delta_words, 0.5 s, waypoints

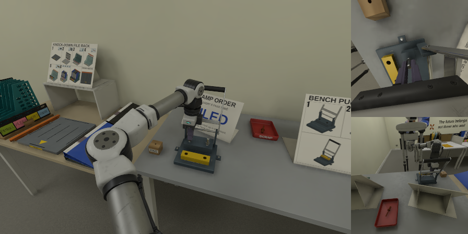R 68 430 556, 0 100 0, 31 0 95, 10. Camera 515, 0 51 86, 100 0 0

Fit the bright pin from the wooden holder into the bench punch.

R down 2 cw 1 open 18
